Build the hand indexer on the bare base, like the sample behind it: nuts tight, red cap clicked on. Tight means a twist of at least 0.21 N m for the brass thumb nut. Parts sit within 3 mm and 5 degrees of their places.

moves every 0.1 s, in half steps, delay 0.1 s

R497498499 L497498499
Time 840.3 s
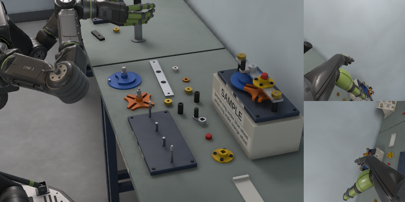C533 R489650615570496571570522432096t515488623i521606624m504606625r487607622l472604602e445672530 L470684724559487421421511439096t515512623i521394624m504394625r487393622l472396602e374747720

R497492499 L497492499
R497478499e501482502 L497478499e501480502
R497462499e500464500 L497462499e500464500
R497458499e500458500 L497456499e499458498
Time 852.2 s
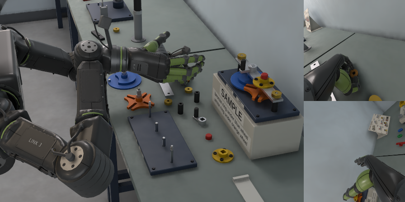C533 R519640515576496565565522427096t515488623i521606624m504606625r487607622l472604602e467663433 L534761678540591493474504404013t518473607i517435608m506455563r490459557l478459551e436717631

L486432466499510498500t499498498i501506498r500498499l500499500
L477426445500512500500i501505498m500500501r500499500
L472432427500514500500i501506498
L470444417500516500500t500497498
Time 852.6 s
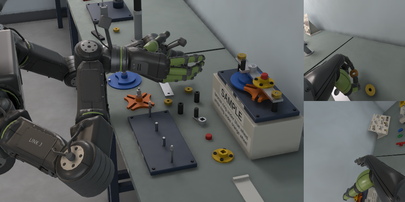C533 R519640515575496565565522427096t515488623i521606624m504606625r487607622l472604602e467663433 L531748669540591490467504406013t517473606i518435608m506455563r490457556l478458551e431722631

L470456409500516500500t500496498i501507497
L469466405498516501500i501508497
L468472403498516501500m500500499r500499499e479526487
L467478402500518500500
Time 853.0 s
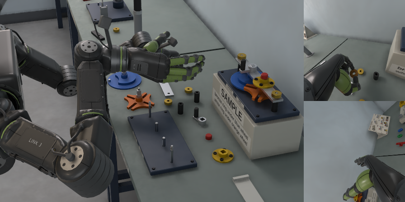C533 R519640515576496565565522427096t515488623i521606624m504606625r487607622l472604602e467663433 L523739646538591485455504411012t517473607i517435608m506455563r490457556l478458551e424731628

L465484403500516500500
L467488402498516501500
L467494402498516501500
L466498400498516501500
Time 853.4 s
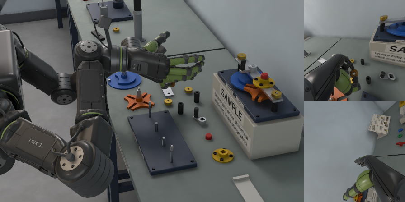C533 R519640515576496565565522427096t515488623i521606624m504606625r487607622l472604602e467663433 L515737625536591481445504417012t517473607i517435608m506455562r490457556l478458551e420736622

L466502400500516500500e485518474
L467508402500516500500e484510494
L467516406498516501500e484512494
L467524409498516501500e483516485
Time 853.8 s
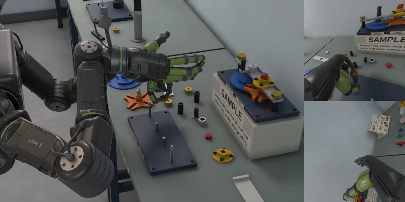C533 R519640515576496565565522427096t515488623i521606624m504606625r487607622l472604602e467663433 L508739603534591476436504424012t517473607i517435608m506455562r490457556l478458551e417740619

L473532422500514500500i501507497e482514491
L480538446500510500500t499499499i501505498m500500501e482508505
L488532472498506501500i501504498m500500502r500501501l501501501e485504506
L494514492m500501503r500501502e492502503
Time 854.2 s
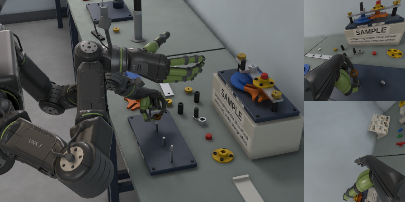C533 R519640514576496565565522427096t515488623i521606624m504606625r487607622l472604602e467663433 L504747589531591474430504429013t517473607i518435608m506455563r490457556l478458551e413742618

L497502499l501501502
Lr500500502
Lm500500501
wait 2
L498496504
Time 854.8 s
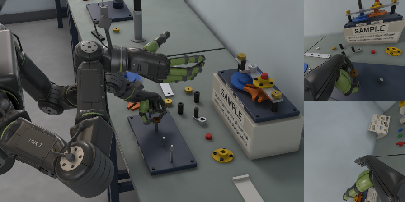C533 R519640515576496565565522427096t515488623i521606624m504606625r487607622l472604602e467663433 L503747589531591473430503429012t517473607i518435608m506456566r490458559l479459553e412742618

hold
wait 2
L498500501
L497504499
L497508499
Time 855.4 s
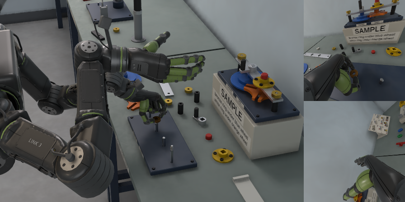C533 R519640515576496565565522427096t515488623i521606624m504606625r487607622l472604602e467663433 L504747589531591473430503429012t517473607i518435608m506456566r490458559l479459553e412742618

L497510499
L498510501
L498508501502500499500
L498508501
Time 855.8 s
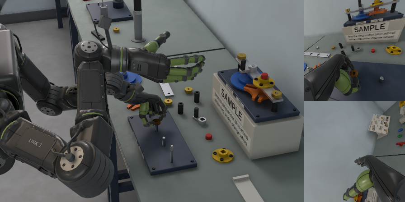C533 R519640515576496565565522427096t515488623i521606624m504606625r487607622l472604602e467663433 L503749589531591473430503429012t517473607i518435608m506456566r490458559l479459553e411743618

L498508501
L498508501
L498508501
L498508501
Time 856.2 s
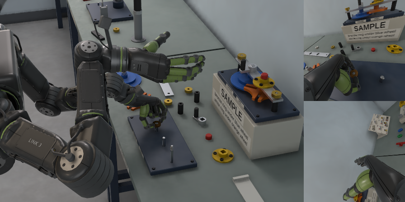C533 R519640515576496565565522427096t515488623i521606624m504606625r487607622l472604602e467663433 L504752589531591474430504429012t517473607i518435608m506456566r490458559l479459553e410744618

L498508501
L498508501t501498499
L498508501
L498508501
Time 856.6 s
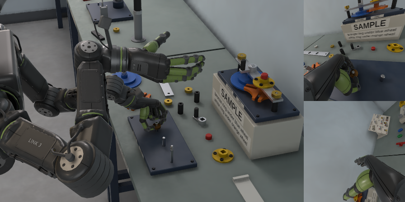C533 R519640515576496565565522427096t515488623i521606624m504606625r487607622l472604602e467663433 L504754589531591474430504429012t517473607i518435608m506456566r490458559l479459553e409744618

L498508501
L498508501
L498508501
L498508501
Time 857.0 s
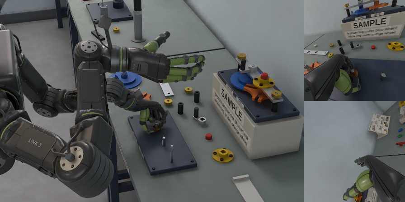C533 R519640515576496565565522427096t515488623i521606624m504606625r487607622l472604602e467663433 L504756589531591474430504429012t517473607i518435608m506456566r490458559l479459553e408744617

L498510501
L498508501
Lt500498498
Li501505498m500500499r500500499
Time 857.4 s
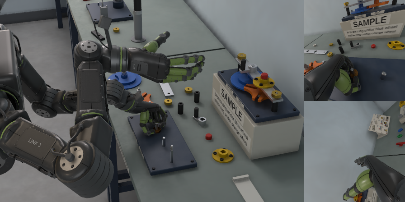C533 R518640515576496565565522427096t515488623i521606624m504606625r487607622l472604602e467663433 L504758589532591474429504429012t518473607i518435608m506456566r490458559l479459553e407745617

Lt500497498i501506498l500500499
Lm500499498r500499498l500499498
Lt499498499i500503499m500500499r500500499l500500499
L498500501t499500500i500501500m500500501r500500501l500500501
L498498501t500503500i500498500
Lt500505501i500496500
L498496501t499507501i499491500m500501503r500500502l500500501
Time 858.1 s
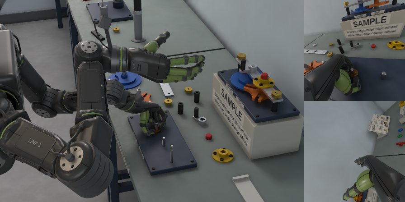C533 R519640515576496565565522427096t515488623i521606624m504606625r487607622l472604602e467663434 L504758589531591474430504429014t518474606i518434608m506456566r490458559l478459553e407745617

Lt499508501m500501505r500500503l501502503
Lt498507500i499496499m500500506r500500503l500501503
Lt498504499m500500505l500500503
Lr500500502l500500503
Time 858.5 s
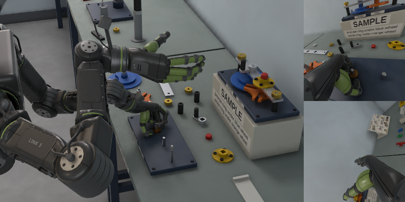C533 R519640515576496565565522427096t515488623i521606624m504606625r487607622l472604602e467663433 L504757589531591474429504429026t517482607i517426608m506457570r490458561l478460556e407745617

Lt500500499m500500502l500500502
L498494501t500498499i500499500r500502504l501501502
L498468501t500498500i500501500r500502502
L498438504t501498500i500499500r500501501
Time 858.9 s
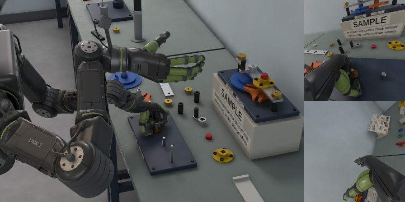C533 R519640515576496565565522427096t515488623i521606624m504606625r487607622l472604602e467663433 L504755589531591474429504429025t516482606i516426607m506456574r490459565l479461559e409744617

L501422523497494499500r500500501e535480512
L506422547497488499500t500499500e535476520
L509438569496484498500e524478525
L509456584496484498500
